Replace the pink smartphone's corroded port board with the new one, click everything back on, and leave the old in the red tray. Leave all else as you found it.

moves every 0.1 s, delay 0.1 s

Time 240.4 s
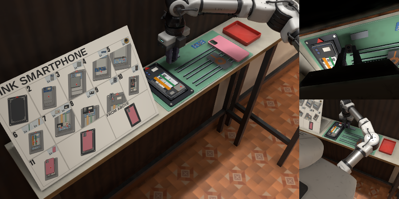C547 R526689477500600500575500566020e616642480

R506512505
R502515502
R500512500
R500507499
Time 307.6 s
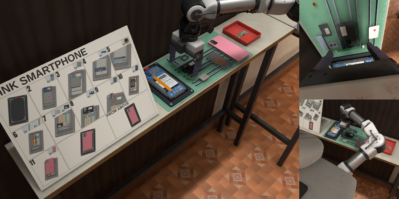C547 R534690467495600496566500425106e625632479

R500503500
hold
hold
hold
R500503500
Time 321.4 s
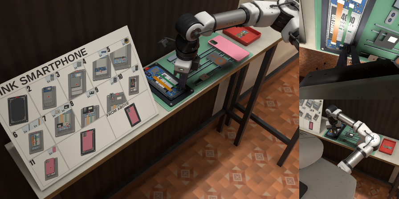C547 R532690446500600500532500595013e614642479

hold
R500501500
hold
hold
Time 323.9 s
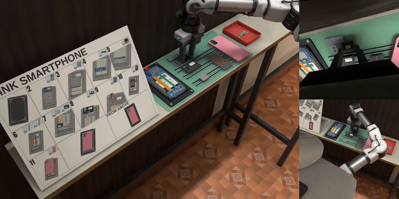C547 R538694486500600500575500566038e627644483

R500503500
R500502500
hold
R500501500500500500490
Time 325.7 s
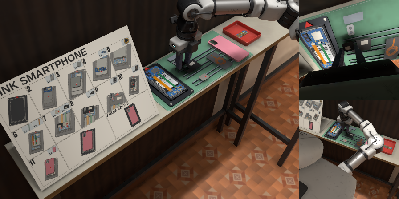C547 R532687464500600501575499566032e620640481

R484498444
R485501448
R487503455
R490505468
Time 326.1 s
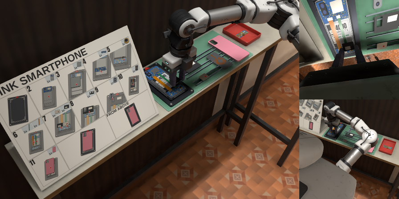C547 R525687440500600501575499566032e607637476

R494506479
R497507490
R499507497
R500506500
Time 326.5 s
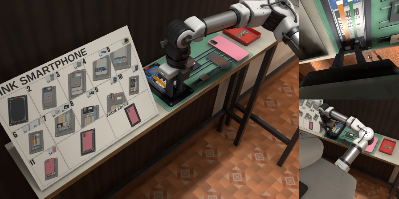C547 R523689435500600500575500566032e603638474

R500504501
R500502501
R500501500500500500514
R500501500500500500506
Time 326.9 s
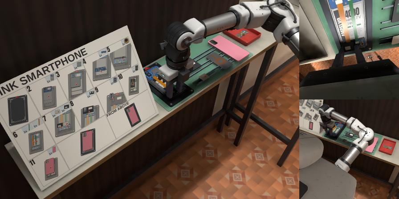C547 R524690435500600500575500566032e603638475

hold
hold
hold
hold
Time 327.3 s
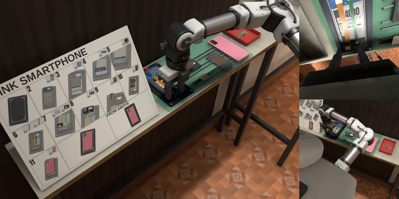C547 R524691435500600500575500566038e603639475

hold
hold
R500496500
R501494501
R503494506
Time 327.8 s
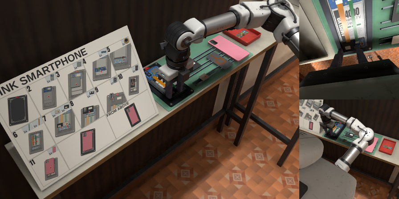C547 R524689435500600500575500566038e603638474

R506498511
R507500515
R507502514
R505502509
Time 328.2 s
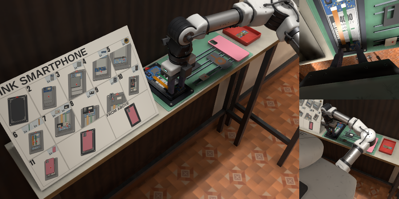C547 R526689440500600500575500566038e607638476

R502503503
R500504500
R500504500
R500503500
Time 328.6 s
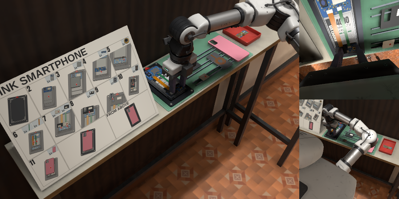C547 R527690441500600500575500566038e608639477

hold
hold
R500497500
R501494500500501500500
R503492502500505500500
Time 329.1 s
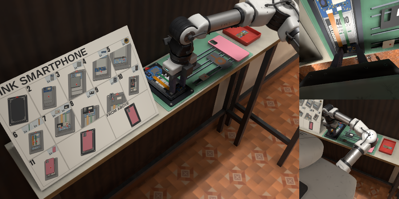C547 R527689441500600500575500566038e608638477

R507494505500512500495
R514496510500524500500e519489503
R521497514500535500500
R524496517500540500505
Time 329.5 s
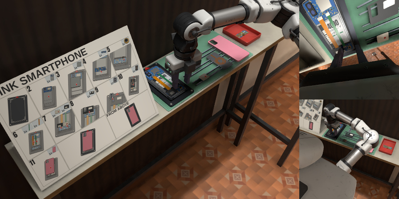C547 R531687444500600500589500546038e612636477

R525497516500541500500
R524499517500541500500
R524501516499541500500e528498504
R525502516499541499500e527506506
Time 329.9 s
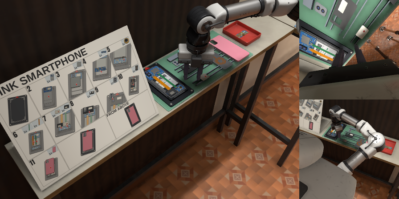C547 R542687451500600500598500482033e627631479

R525502517500540499500e527503504
R522503516500537500500
R519503513500533500500
R514504509500524500500
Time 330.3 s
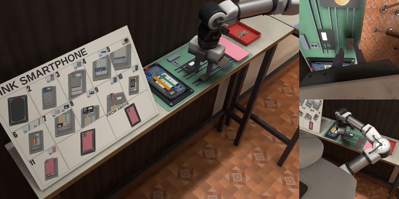C547 R551688458500600500576500435033e638631480

R509504506500515500500
R504505503500507500500
R502505501
R500504500
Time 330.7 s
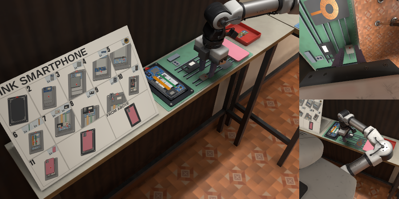C547 R554690459500600500566500425033e641630480

hold
hold
hold
R500503500
R500505500
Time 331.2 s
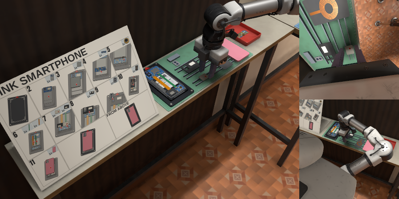C547 R554690459500600500566500425033e641630480

R500506500
R500504500
R500503500
R500502500
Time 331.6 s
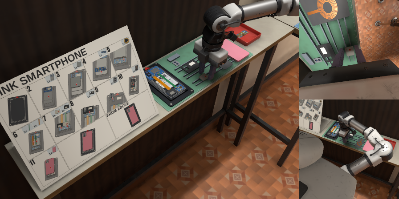C547 R554692459500600500566500425033e641631480

hold
hold
R500500500500500500489
hold
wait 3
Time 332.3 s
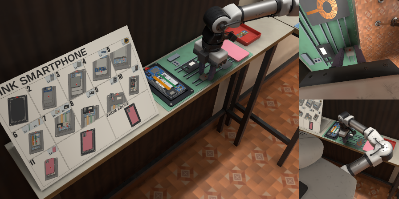C547 R554693459500600500566500425027e641632480

hold
hold
R500500500500500500496
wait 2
R500497500
R499493499
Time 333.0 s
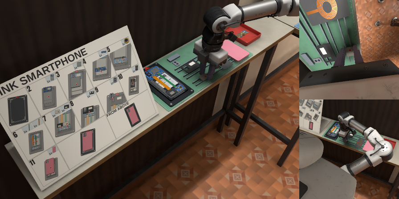C547 R554693459500600500566500425025e641631480

R494490496
R486489490e482504501
R472489481e465510502
R460491474e452506498
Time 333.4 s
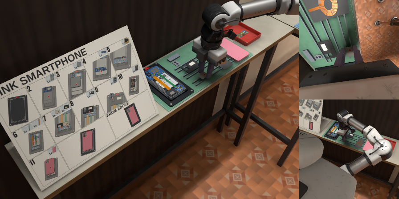C547 R550689457500600500566500425025e634633481

R457494472
R461498474
R472502481
R483505488
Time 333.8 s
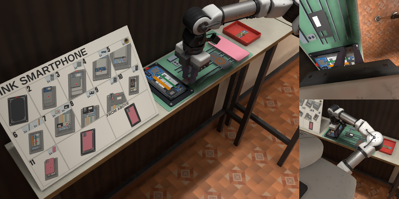C547 R533687446500600500566500425025e616632477

R492506495
R497507499500500500500
R500506501
R501505500
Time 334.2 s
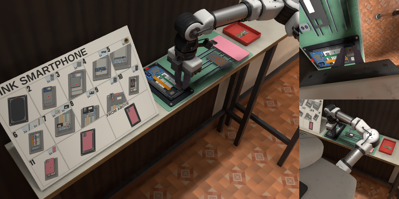C547 R530689444500600500566500425025e613633477

hold
R500502500500500500514
R500501500500500500506
hold
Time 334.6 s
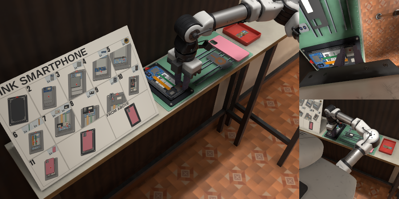C547 R530690444500600500566500425025e613634477

hold
hold
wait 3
R500497500
R500495499
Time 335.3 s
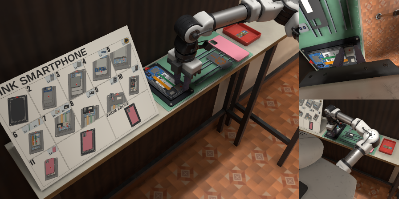C547 R530690444500600500566500425031e613633477

R502495495
R504498491
R505500488
R504501488
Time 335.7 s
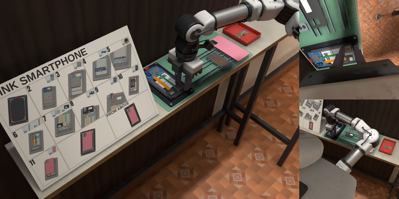C547 R532689441500600500566500425031e614632477

R502502492
R501503497
R500504500
R500504500
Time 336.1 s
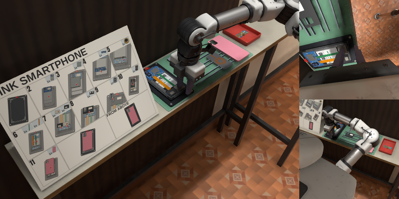C547 R532690439500600500566500425031e613632477

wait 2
R500501500
hold
R500500500
R500497500
R500494501500499500540
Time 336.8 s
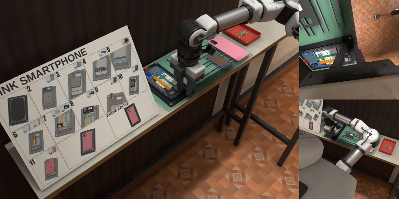C547 R532690439500600500566500425031e613633477

R501492504500495500540
R502494509500488500540
R505496518500476500538
R507497527500466500500
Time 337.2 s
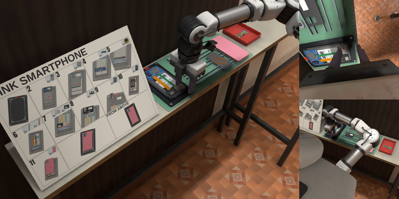C547 R533688441500600500574500433060e615633478

R508497531500460500500
R509498531500459500500
R509500530500459500500
R508501531500459500500
